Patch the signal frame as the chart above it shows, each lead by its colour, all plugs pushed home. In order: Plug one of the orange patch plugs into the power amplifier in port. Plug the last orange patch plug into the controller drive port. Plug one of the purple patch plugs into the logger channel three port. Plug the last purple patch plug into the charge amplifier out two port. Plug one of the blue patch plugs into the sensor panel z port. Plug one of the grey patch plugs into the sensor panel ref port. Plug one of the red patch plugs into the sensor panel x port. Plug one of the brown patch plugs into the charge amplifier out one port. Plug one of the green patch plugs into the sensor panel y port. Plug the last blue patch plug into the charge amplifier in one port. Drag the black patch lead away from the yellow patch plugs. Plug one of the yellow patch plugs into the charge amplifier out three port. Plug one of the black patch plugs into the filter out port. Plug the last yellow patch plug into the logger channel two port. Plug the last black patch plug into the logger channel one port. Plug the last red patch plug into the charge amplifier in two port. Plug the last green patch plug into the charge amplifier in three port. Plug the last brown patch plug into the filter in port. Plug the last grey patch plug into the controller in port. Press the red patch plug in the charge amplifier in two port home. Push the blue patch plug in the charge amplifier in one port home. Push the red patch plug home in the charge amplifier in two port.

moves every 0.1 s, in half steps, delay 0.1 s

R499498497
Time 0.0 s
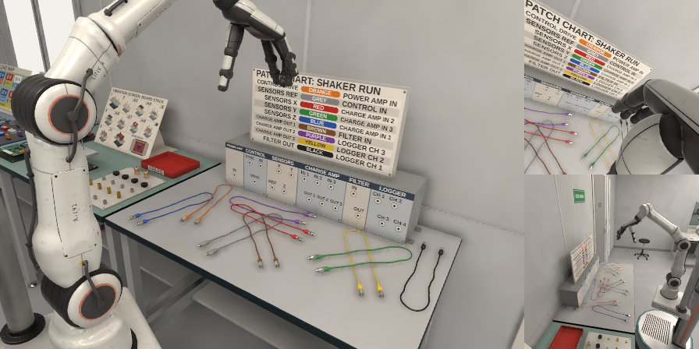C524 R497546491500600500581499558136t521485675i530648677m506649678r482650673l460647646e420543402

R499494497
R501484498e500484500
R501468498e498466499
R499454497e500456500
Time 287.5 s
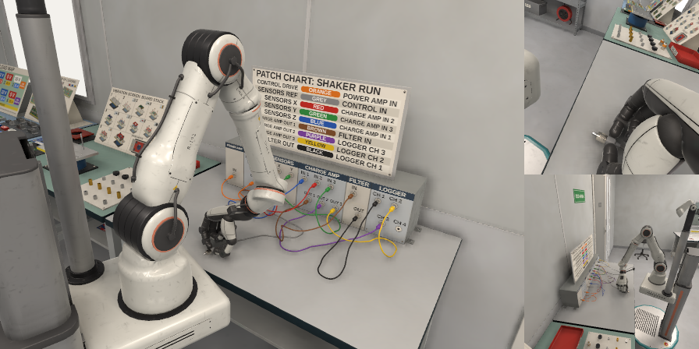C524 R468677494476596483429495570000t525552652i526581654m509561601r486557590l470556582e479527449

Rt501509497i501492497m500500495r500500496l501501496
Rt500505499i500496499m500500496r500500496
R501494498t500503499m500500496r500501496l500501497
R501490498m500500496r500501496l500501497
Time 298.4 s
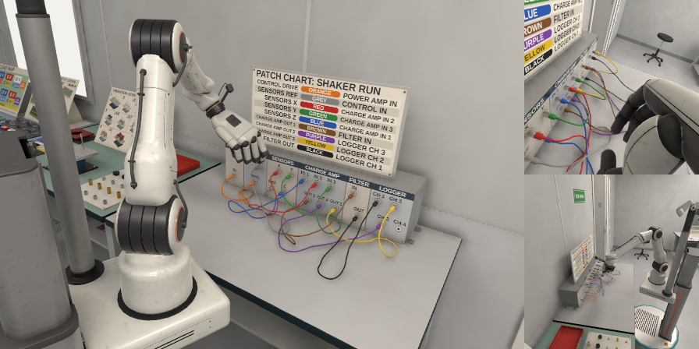C524 R498625548518595525578502438014t524541655i525591657m509562605r486557594l469556584e452523453

R605548500505496507500t500503500
R604548498505494507500t500503499i500499499
R592542494505494507500t500503499
R572534493504496506500t500501499i500497498m500500499r500500499
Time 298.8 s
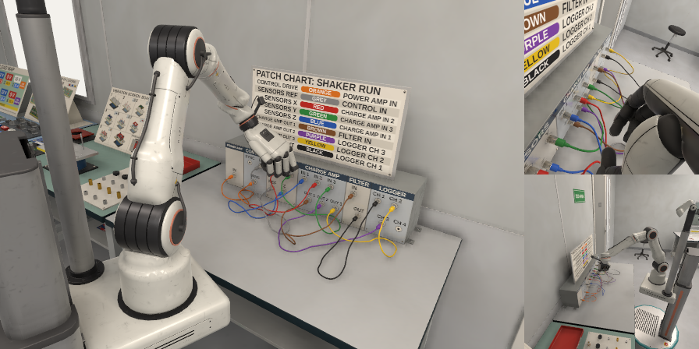C524 R523637549511595529580509440008t524545654i525587657m509562605r486557594l469556584e463527458

R541518494504498502500t500501500i499500500m500501500r501500500
R513504497t500501500i500498500m500500499r500500499l501500500
R499496497t500504499i500496499m500500496r500501496l501500497
Rt500501500i500501500m500500501r499500500l501500500
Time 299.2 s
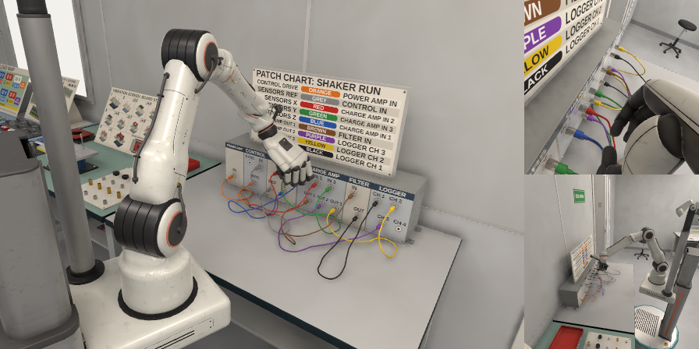C524 R531641548508595530580512442006t525546654i525586656m509562604r486557593l470556584e465528459

Rr500500501
Ri500503501
R508502511t500499501r500500501l500500501
R523510534
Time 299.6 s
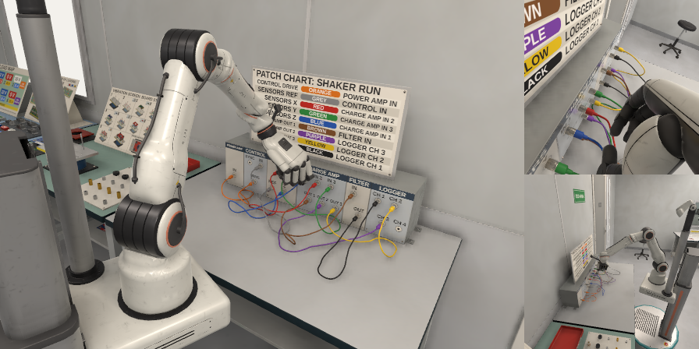C524 R531641548509595531580511441006t525547654i525587656m509562605r486557593l470556584e465528459

R531520542
R528528538
R521526526
R512516512
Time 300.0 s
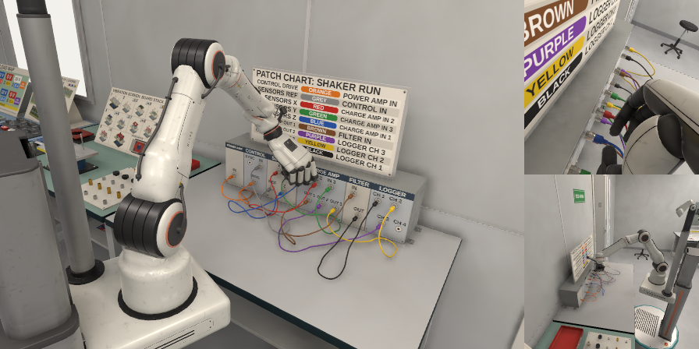C524 R536645557508595530580511441007t524547655i525587657m509562606r486557594l470556585e469534467

R504506504
hold
Rt500505500i500496501
R502500496
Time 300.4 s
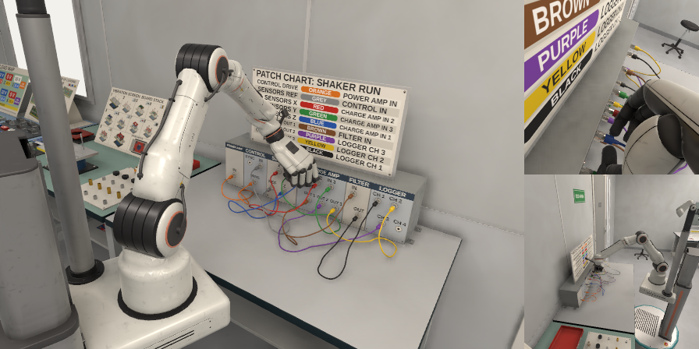C524 R538648559509595530580511441006t524547655i526586656m509562606r486557594l470556585e470536470

Rt500505500i500495500
Rt500503500i500502500
Rt500503500
Rt500499500
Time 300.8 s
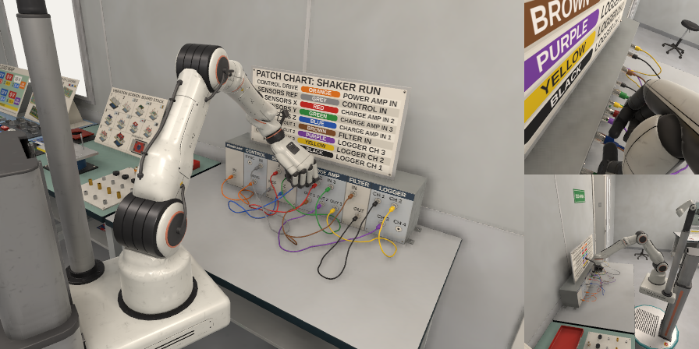C524 R538648559509595530580511441000t525552655i526583657m509562606r486557594l470556585e470536470

Rt500502498i500495498m500500498r500500499l500500499
Rm500500497r500500498l500500498
Ri500494498m500500496r500501497l501500497
Rr500501497
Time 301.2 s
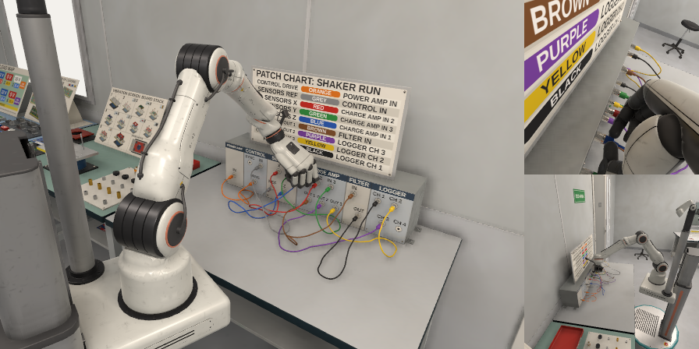C524 R538648559509595530580511441000t525553654i526582656m509562604r486557593l469556584e470536470

Rt500503499m500500498l501501498
Ri501496498m500500498r500500498l500501498
Rt501505498i501495498m500500498r500500498
Ri501494498m500500498
Rt501506497r500501498l500500499
R500498500t501507497i501493497m500500498
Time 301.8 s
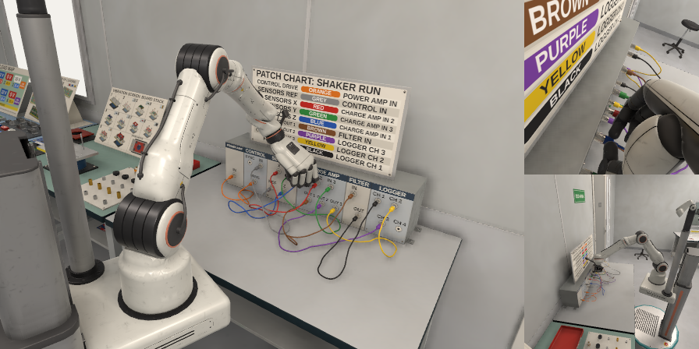C524 R538648559509595531580511441000t525553654i526581656m509562599r486558588l469557580e470536469

R502498501i501492497l501500499
R503496504t501508496i502492496r500500499l501500499
R505496507
R506496510t502509496i502491496m500500499r500500499l500500499
R508496511500498500500
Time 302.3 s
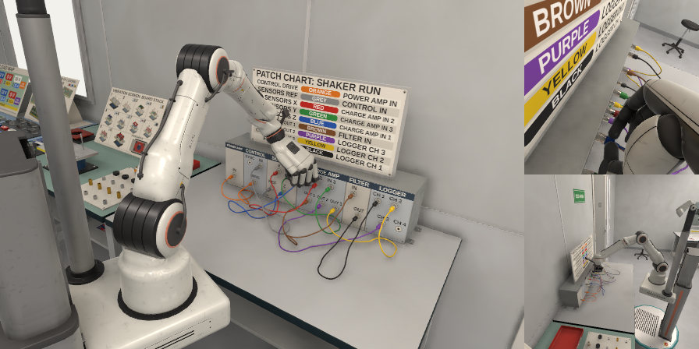C524 R539648560509595530580511441000t523553654i526581656m509562598r486558587l470557579e470536470

R506496510t503510495i501490495m500500498r500501498l500501499
hold
Rt503511495i502488494l501500499
Rt503512494m500500499l501500499
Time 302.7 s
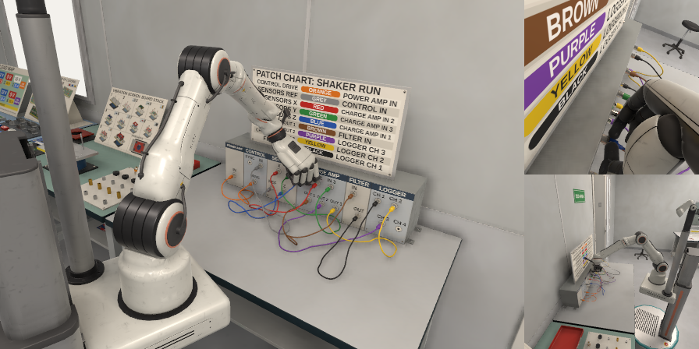C524 R539648561509595530580511442000t523553654i526581656m509562595r486559585l470557577e471537471

hold
R502496505t504513493i503487493m500501499r499500499l500500499
R504496506
R505496509t504514493i502486492m500500498r499501498l500500499
R505496512
Rt504515493i502485492l501501499
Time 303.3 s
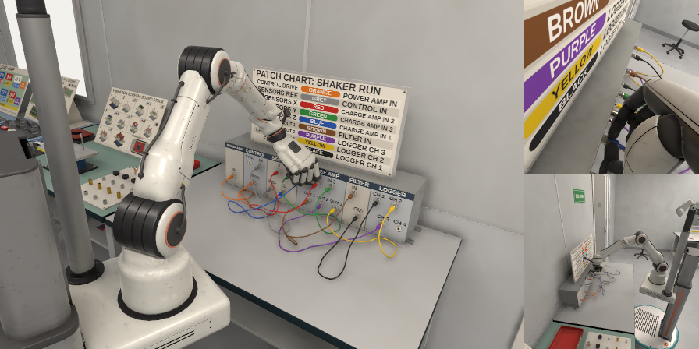C524 R540648561509595530580511441000t523553654i526581656m509563594r486559583l469558576e471537471

R505496509
Rt505516492i503484491m500501499r500500499l501501499
hold
Rt506517491i504482490m500501499r500501498l500500499
R502496505t503509496i502491495r500500499
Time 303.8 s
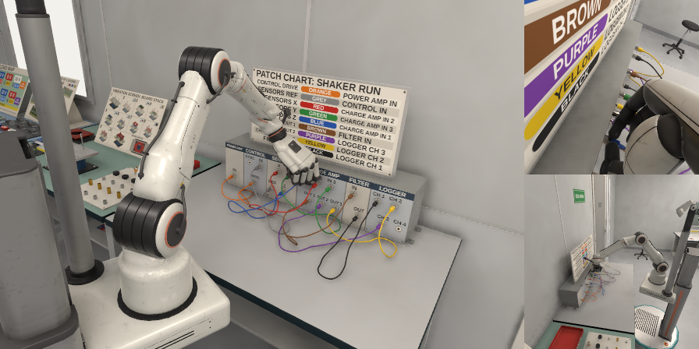C524 R540648561509595530580511441000t523554654i527581657m509563592r486560582l469559575e471538471

R498498499t499500500i499500500m500499501r500500501l500500501
R495498497t500499500i495501499m500499501
Rt500498500i498501500r500500501
Rt500497500i499502500
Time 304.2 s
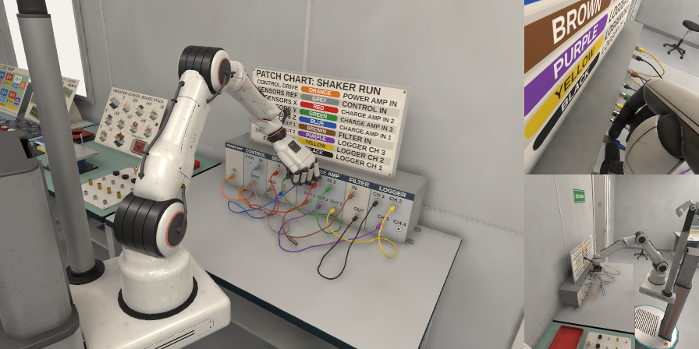C524 R539648561509595530581511442000t522553654i526583657m509563593r486560583l469559576e471537471

Rt500496500i500502500
Rt501495500i500505499m500499505r500499503l500500502
Rm500499508r500501505l500500503
Rt501497501i499504500m499500509r500501505l501497505
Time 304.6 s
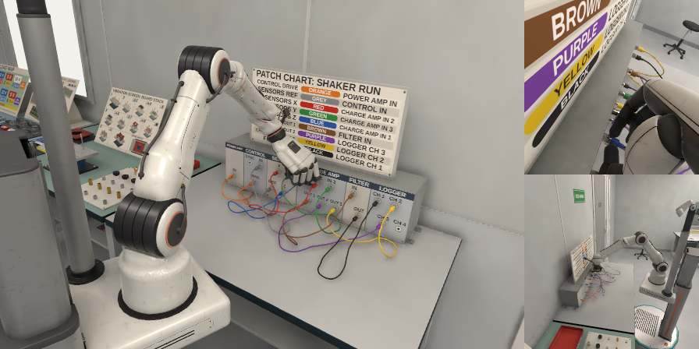C524 R539648561509595530581511442004t523549654i526585656m509562596r486559585l469559577e471537471

Rt501499501i499503501m499500507r500501504l501497504
Ri499503501m500500503r500500503l501499503
R501498494t501500500i499503501m500500503l501500502
R498496490i500501501r500499502l501500503
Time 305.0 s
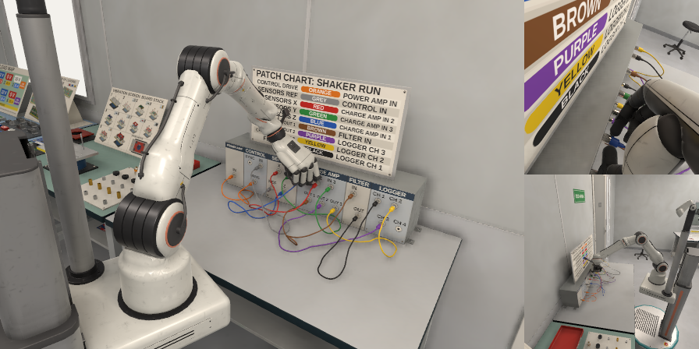C524 R539647561509595530581511442006t524547655i525587656m509561604r486560590l469556582e471537471

R494494486
R488484479i500500501r500499501
R484466474r500499501
R477450464t500494500i499505500r500499501
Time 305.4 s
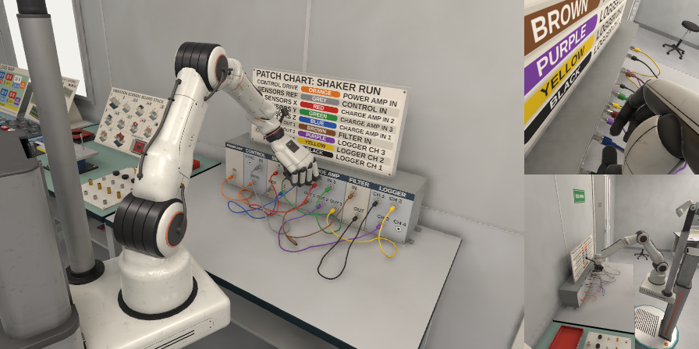C524 R537644557509595531581511442007t524547654i525588657m509561605r486559592l470556584e469533467

R468444453499500497500t499488501i498510499r500499501
R459440439498502495500t498484505i497515504r500499501
R450432426498502495500t495487507i497513508r500499501
R446432420499500497500r500499501
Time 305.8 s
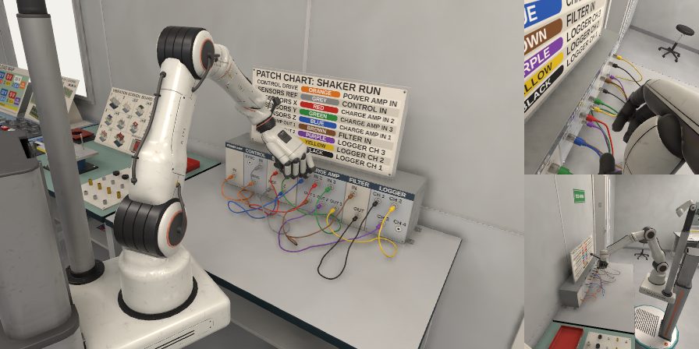C524 R528631545512594531581509442030t522531659i522603661m509562605r486558593l470556584e461524452

R441434413t497497504
R440442410t499499502
R440450410498500504500
R442456415499500506500t501499501
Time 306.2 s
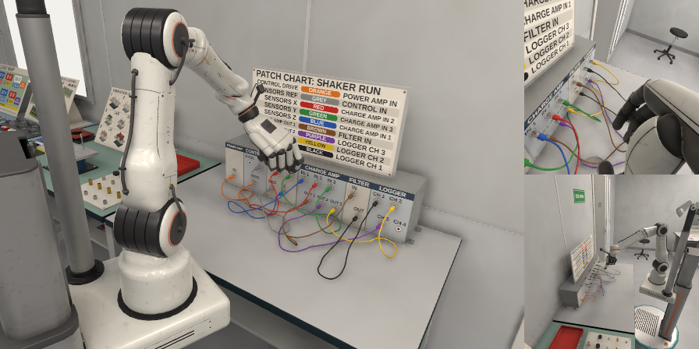C524 R517619528513594531581508442034t519528663i521606665m509562605r486557594l470556584e455518435

R450466426498500508500t502499500
R464478446496500507500t502499500
R484492474
hold
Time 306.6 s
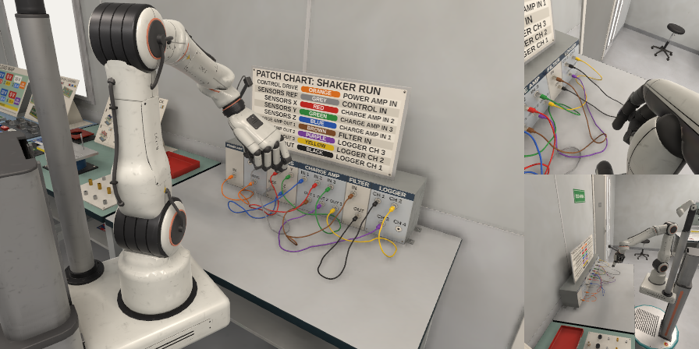C524 R508613515509594532581511442035t521527663i521606665m509562605r486557594l470556584e449516416

hold
hold
hold
hold
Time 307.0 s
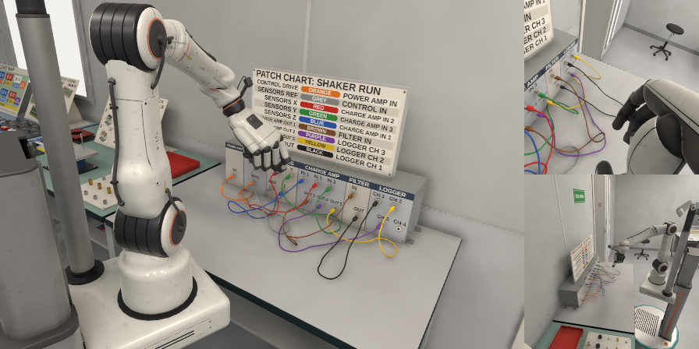C524 R508613515509595530581511442035t521527663i521606665m509562605r486557594l470556584e449516416

hold
hold
hold
hold
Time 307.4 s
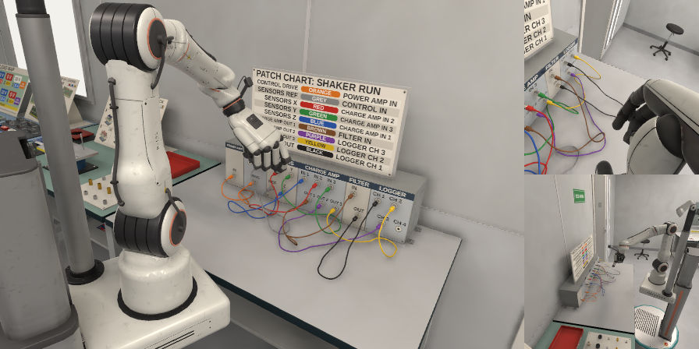C524 R508613515509595530581511442035t521527663i521606665m509562605r486557594l470556584e449516416

hold
hold
hold
hold
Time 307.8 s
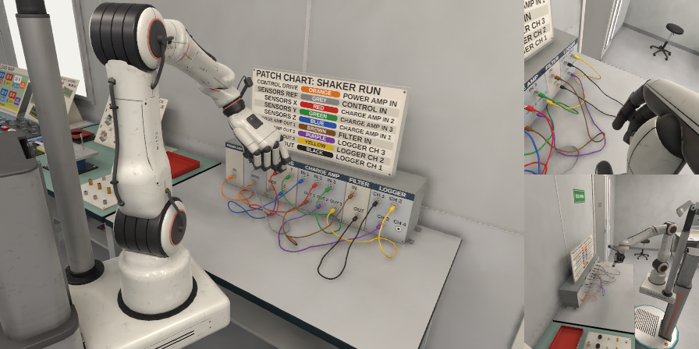C524 R508613515509595530581511442035t521527663i521606665m509562605r486557594l470556584e449516416

done
